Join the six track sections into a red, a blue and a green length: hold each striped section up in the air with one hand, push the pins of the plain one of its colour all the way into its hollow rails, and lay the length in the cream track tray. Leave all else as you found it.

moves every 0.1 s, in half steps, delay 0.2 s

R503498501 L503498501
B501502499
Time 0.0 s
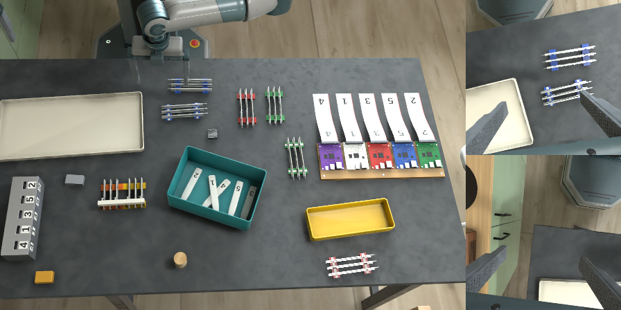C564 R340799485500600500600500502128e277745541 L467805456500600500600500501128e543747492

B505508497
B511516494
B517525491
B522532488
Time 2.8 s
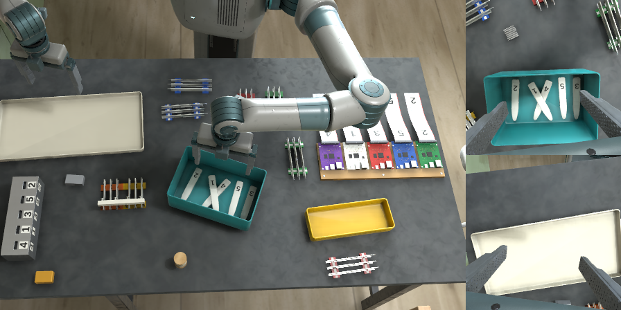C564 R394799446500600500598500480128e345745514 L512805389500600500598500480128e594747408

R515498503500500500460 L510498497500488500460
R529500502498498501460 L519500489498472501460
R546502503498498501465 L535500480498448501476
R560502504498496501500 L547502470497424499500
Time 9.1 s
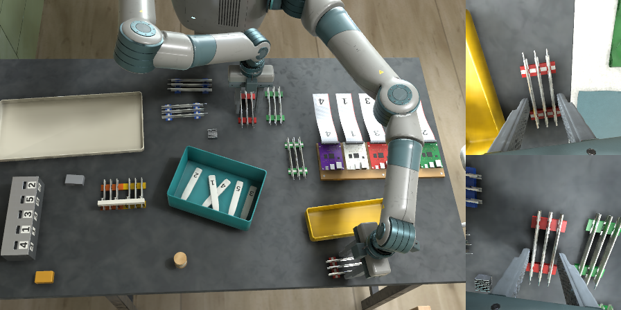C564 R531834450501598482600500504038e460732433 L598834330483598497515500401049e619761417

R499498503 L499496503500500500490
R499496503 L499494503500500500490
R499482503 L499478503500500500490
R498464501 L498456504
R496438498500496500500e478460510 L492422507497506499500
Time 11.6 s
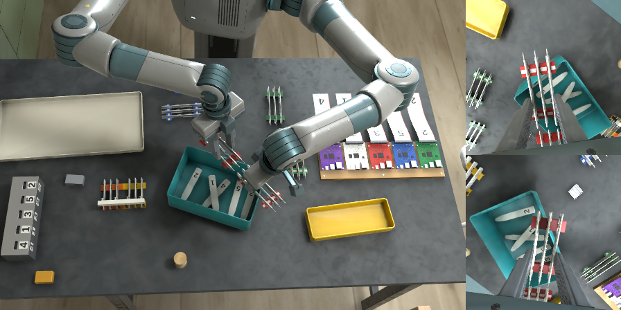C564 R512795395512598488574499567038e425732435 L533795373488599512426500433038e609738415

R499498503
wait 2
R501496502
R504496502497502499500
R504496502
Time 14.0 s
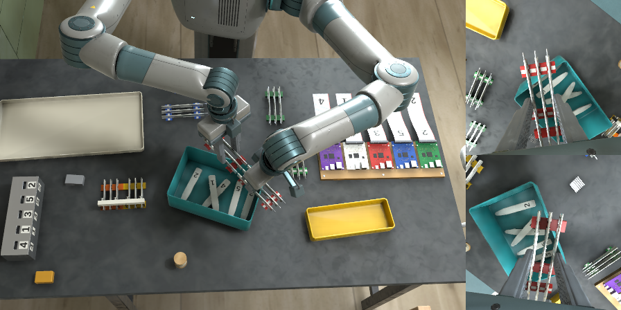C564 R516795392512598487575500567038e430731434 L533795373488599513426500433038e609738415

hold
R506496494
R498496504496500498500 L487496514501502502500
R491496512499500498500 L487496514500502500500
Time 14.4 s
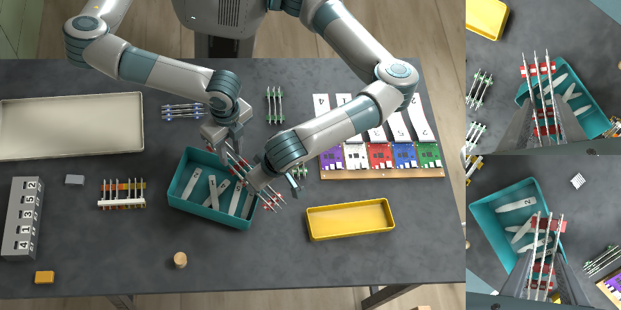C564 R517795391512598487574500567038e431731434 L534795372488598513426500433038e609738415

R487496514500500500500
R487496514 L493498508499500498500
L498498504
R497498506
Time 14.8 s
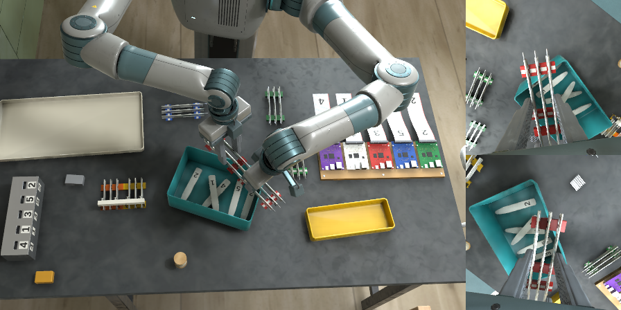C564 R516795393512598487575500567038e429731434 L532795374488599513426500433038e609738415

R501496502 L502498499500500500500
R502496499
hold
hold
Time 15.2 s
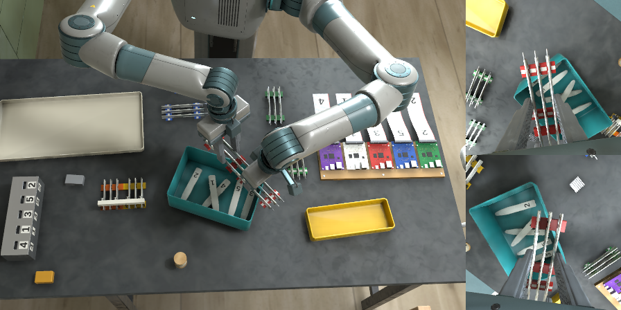C564 R515795393512598487575500567038e429731434 L532795374488598513426500433038e609738415

R499498503
hold
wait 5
B497501500
B487505500
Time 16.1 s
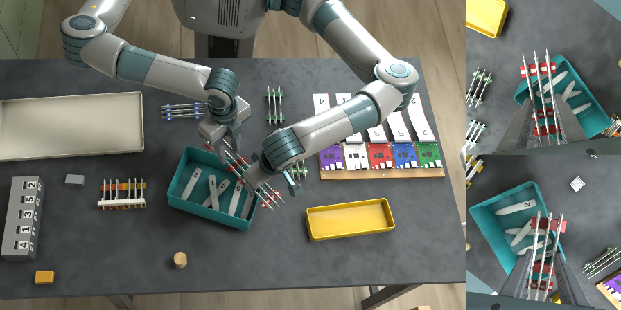C564 R516795392511599487575500567038e430731434 L533795374488598513426500433038e609738415

L499498505 B474511501
B462517501
B453521502
B448523502
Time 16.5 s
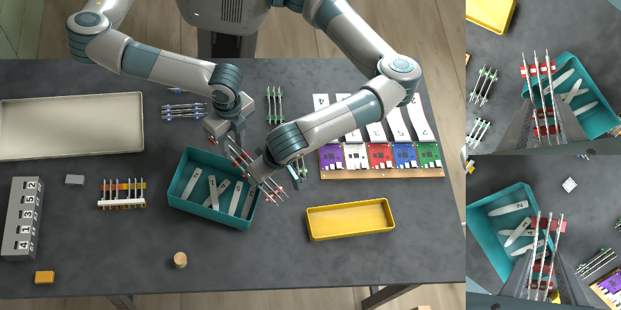C564 R522795401512599488574500567038e436731443 L539795383489598513426500433038e616738425

B446523502
B448522501
B455519501
B464515501
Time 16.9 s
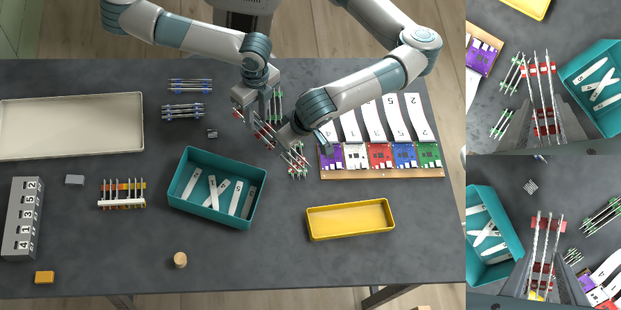C564 R538795423511599487574500567038e451731463 L555795404488598513426500433038e631738446

B475511501
B488505500
hold
L495500499
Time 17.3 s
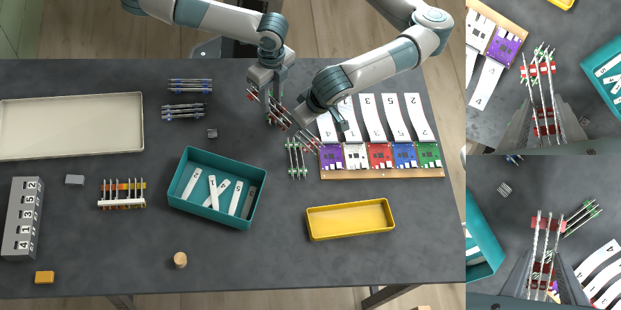C564 R545795433511599487574501567038e458731474 L562795415488598512426499432038e637738456

hold
hold
hold
hold
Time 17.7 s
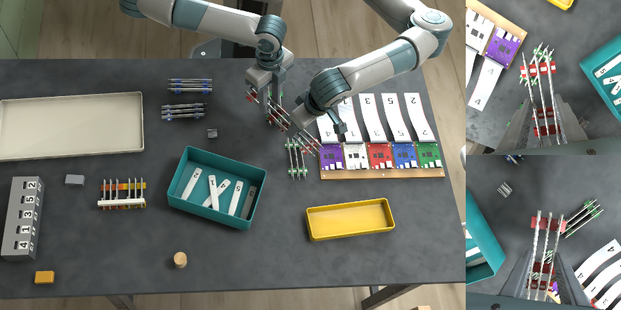C564 R544795432512599488574500567038e458731473 L561795414488599513426500432038e637738456

hold
hold
hold
hold
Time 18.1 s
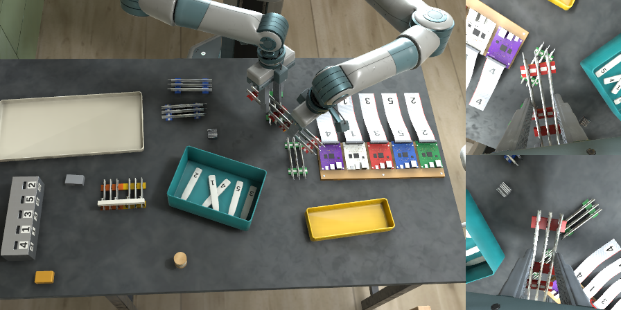C564 R545795432511599487574500567038e458731473 L562795414488598513426500432038e637738456

R499498503 L499498503500500500512
hold
hold
hold
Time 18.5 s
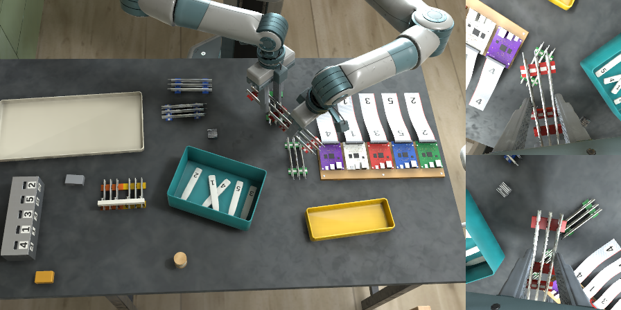C564 R545795433512599487574500568038e458731473 L562795414488598513426500433050e637738456

L499496503
L501490502
L505482497
L510470490
R497496502500502500500 L514456485
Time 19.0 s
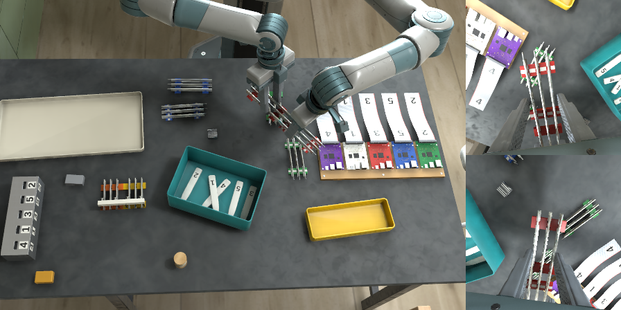C564 R545795432512599487574500568038e458731473 L562795414488598513426500433050e637738456

R482498501500508500500 L513442483
R463500500500516500500 L510434485500500500514
R428506495500530500500 L489444501499510498500
R396510490500544500500 L468460521499524498500
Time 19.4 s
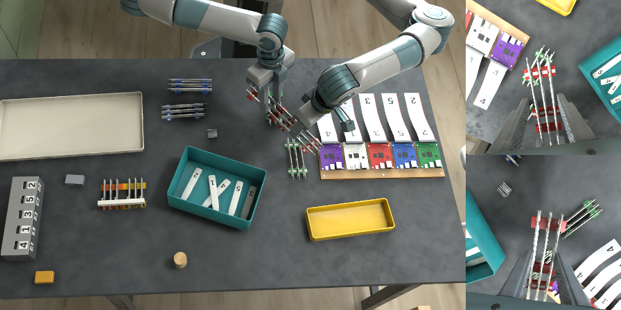C564 R543795432511599487575500566038e456731474 L564787411488598513426500432050e636735456

R366512487500558500500 L450482538499548498500
R349514485500566500500e398498535 L445500545500572500500
R340514485500570500500e396498541 L445512550500592500500
R338516486500572500500e398502544 L448518550500604500500
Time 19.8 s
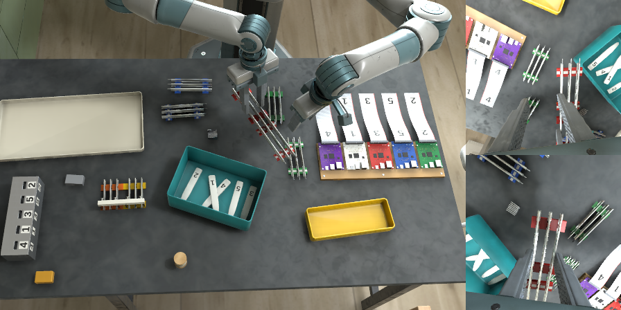C564 R526797430507599485590500544038e442731478 L559781414491599514416500446064e630732455

R336516487500572500500e404506546 L446520551500610500500e440492484
R336516487500572500500e411508546 L448522550500612500500e438488485
R335516486500572500500e416510546 L447520549500612500500e437478490
R335516486500572500500e423512546 L446520547502612499500e437482490
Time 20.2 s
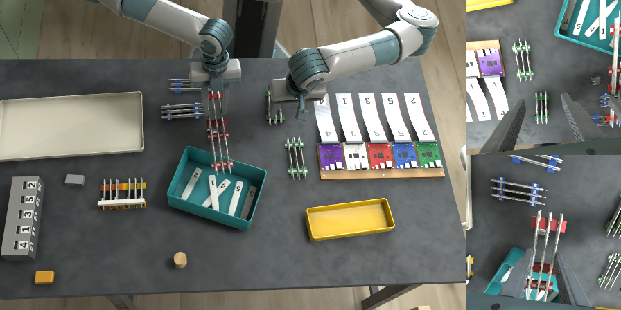C564 R499800427501599483600500503038e425731486 L551785422501599517400500503064e622732452

R336516487501572502500 L448520546502612499500e438492489
R336516487501572502500 L447520544500614500500e440482495
R339516488499572503500 L447520544500614500500e442486496
R338516486498572501500 L447518544500614500500e444492495
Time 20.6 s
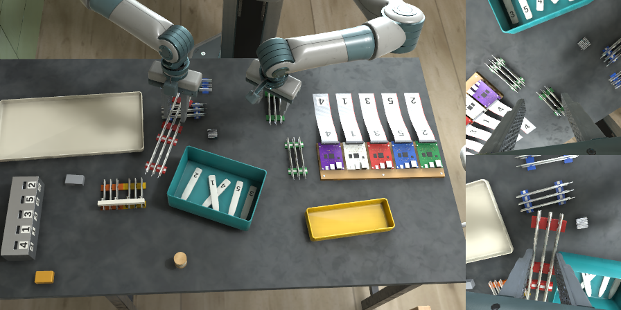C564 R471803425494599485593500462038e412733494 L541788429512598513423501563064e612729451

R339514488498572501500 L447520544503612501500e448508490
R337516489500572500500 L446520542503612501500
R340520490501572502500 L445522541501612502500
R343528488499572503500 L443522542500612500500
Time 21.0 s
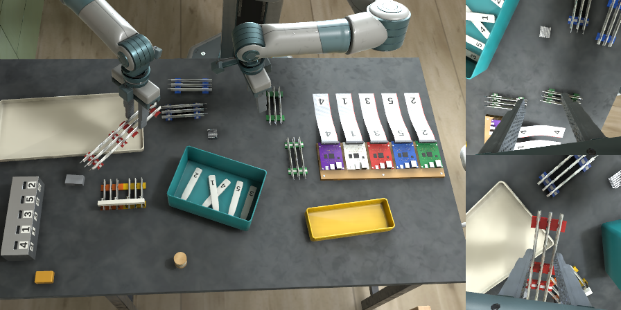C564 R444806422489599488569499427038e403736501 L532792436517598504478500598064e603728450

R363546490499570503500 L443520542500614500500
R389568494499566503500 L441520543500614500500
R427574498499552503500 L441520543501612502500e461522492
R463568500499540503500 L441520545501612502500e464522493
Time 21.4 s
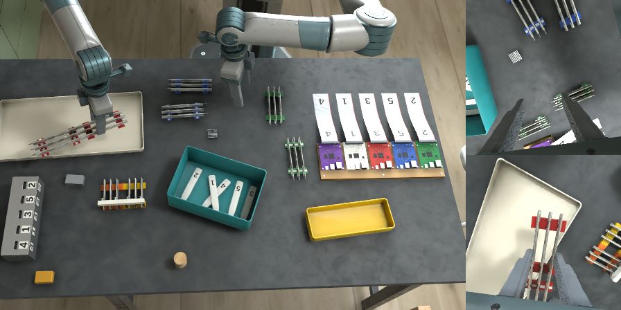C564 R419812420485599495533500406038e398741504 L522796443516598492543500590064e596732448

R488544500498524501500 L442520544500612500500e464524493
L442520547500614500500e464528493
R503506501 L439520546500614500500e468530493
L439522546500614500500
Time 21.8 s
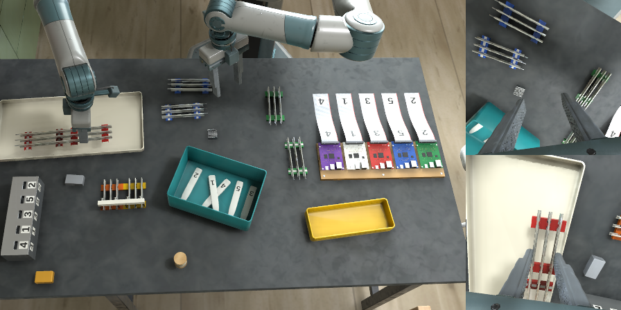C564 R412823420484599498511500401038e398746503 L512800450508598484589500545064e590735447

L440522548500612500500
L438520549500612500500
L439522551502612499500
L439522551502614499500
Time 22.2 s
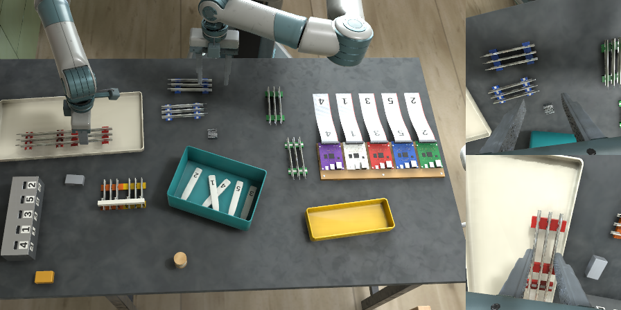C564 R412824420484599498511500401038e398746503 L502803458497598482598499481064e584740446

L443526549501614502500
L444530548501614502500
L451538547501608502500
L456546544501602502500
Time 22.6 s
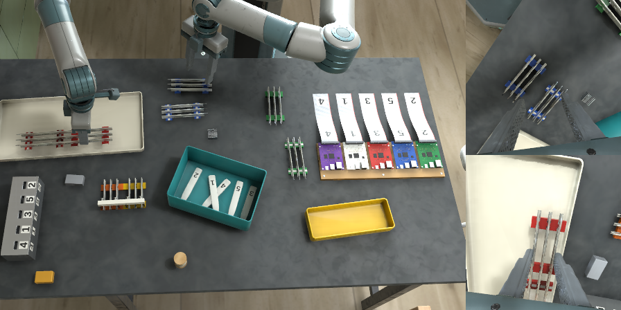C564 R412824420484599498511500401038e398746503 L491808466488599489566499425064e579748445

R501496502 L467554535500584500500
L479558524498564501500
L489550513498540501500
L497538506
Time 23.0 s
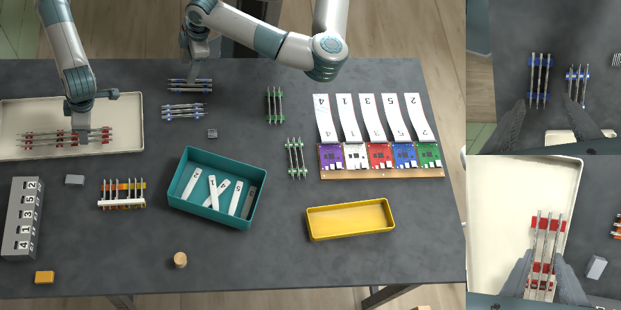C564 R412824420484599498511500401038e398746503 L484816472484599498515500401064e574757445

L502522503
hold
L503502501
hold
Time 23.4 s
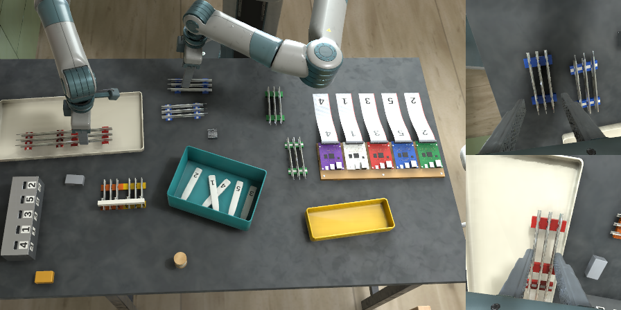C564 R412824420484599498511500401038e398746503 L483822473483599499503500400064e574760445

hold
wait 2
R505496501 L505500501
hold
R506496503
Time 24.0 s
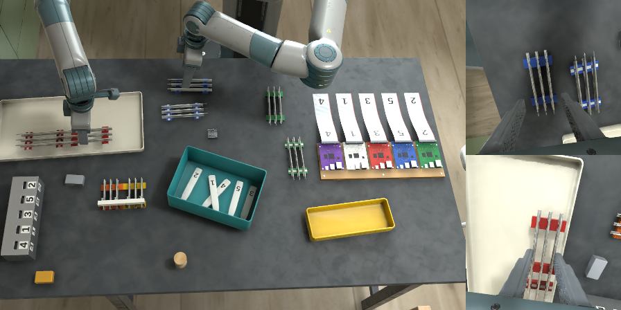C564 R412824420484599498511500401038e398746503 L483823473483599499503499400064e574761445

hold
R504496502
hold
hold
R497512499501500502500 L505518501501500502496
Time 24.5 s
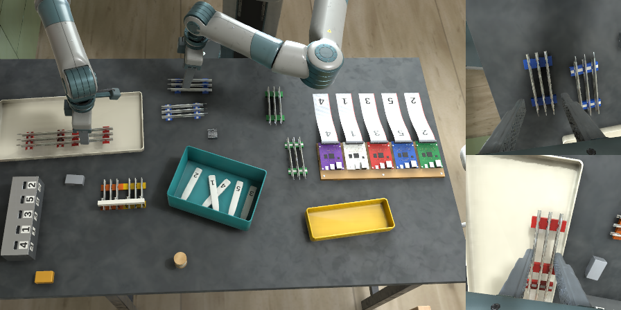C564 R412824420484599498511500401038e398746502 L483823473483599499503500400064e574761445

R492528498502500503500 L506538503501500502490
R492540498 L506552503
R497540499 L504550502500500500496
R501530502 L501538502
R504518502e507508489 L501526502
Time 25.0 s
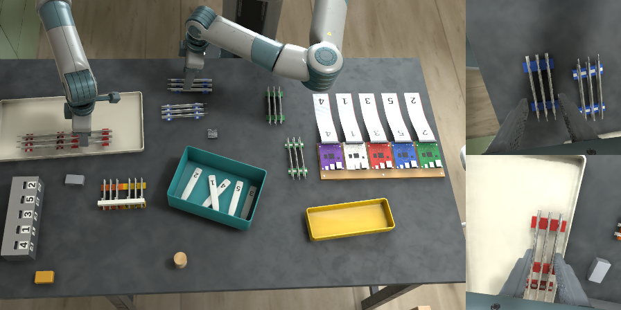C564 R411829419483599499511501401038e399749501 L484829473483598500503500400050e575766444

R501508502 L503514501e500504500
hold
hold
hold
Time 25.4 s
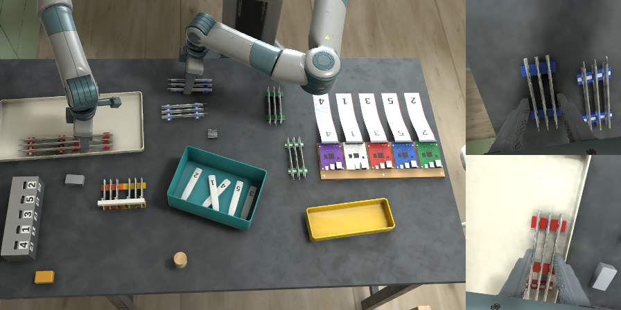C564 R411832419483598499511501401038e399750501 L484834473483599500503500400050e575767444

hold
R504496502500500500512 L502498503500500500460
L502498503500500500460
L501498502500500500462
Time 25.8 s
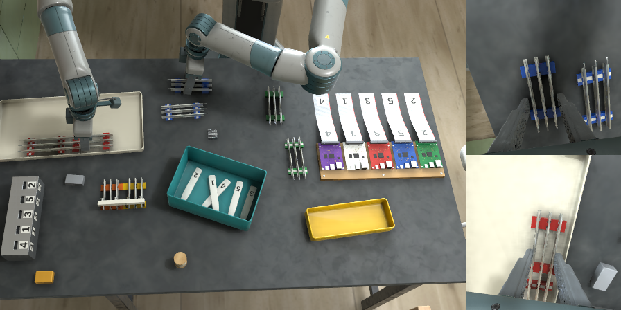C564 R411833419483598499511501401040e399750501 L484834473483599500503500400049e575767444

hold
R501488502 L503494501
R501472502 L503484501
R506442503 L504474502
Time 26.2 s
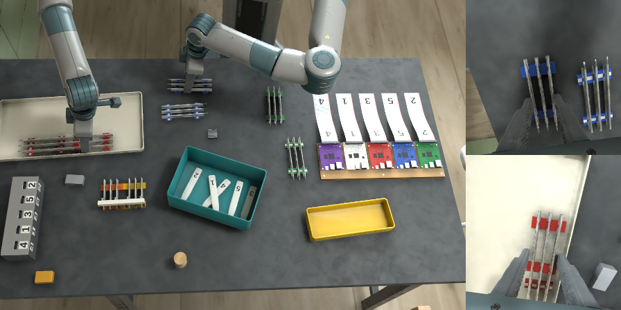C564 R411832419483599499511501401050e399750501 L484834473483599500503500400038e575767444

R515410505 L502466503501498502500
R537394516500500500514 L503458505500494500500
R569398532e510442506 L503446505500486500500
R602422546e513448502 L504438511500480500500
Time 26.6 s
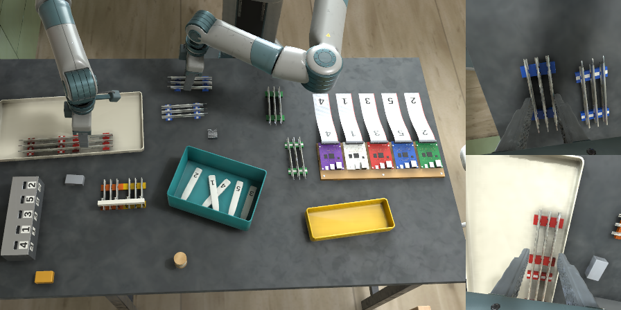C564 R412823420483599499511501401052e399747502 L484830473483598500504500400039e575765444

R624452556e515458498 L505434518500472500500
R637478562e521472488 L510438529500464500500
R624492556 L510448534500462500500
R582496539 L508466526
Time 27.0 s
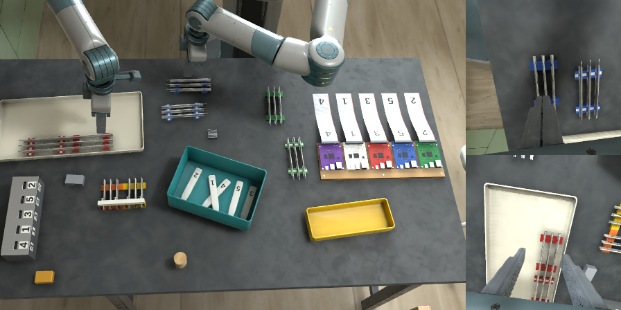C564 R431810428483598498511500401064e401736503 L484819476483598497519500402000e574756445

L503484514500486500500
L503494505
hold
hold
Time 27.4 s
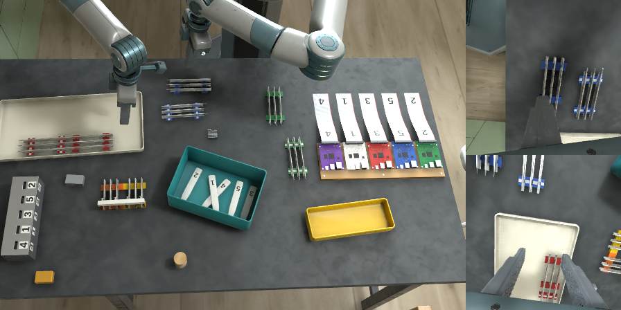C564 R441810433483598499511501401064e403734502 L485815479483598495530500405000e572753446

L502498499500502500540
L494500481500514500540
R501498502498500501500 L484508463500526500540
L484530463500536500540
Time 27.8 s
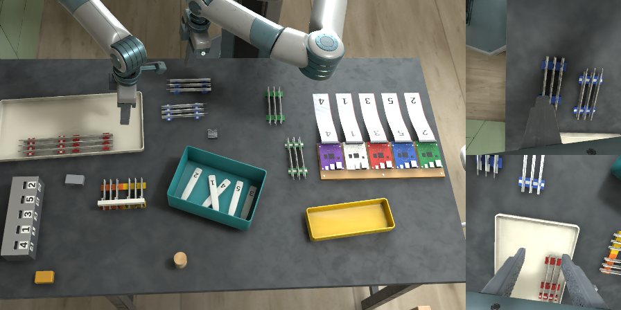C564 R441810433483599499511501401064e403735502 L485815478483599495529500404000e572753446

L489552476498538501540
R503496501 L497546490498528501540
L501526497498516501523
hold
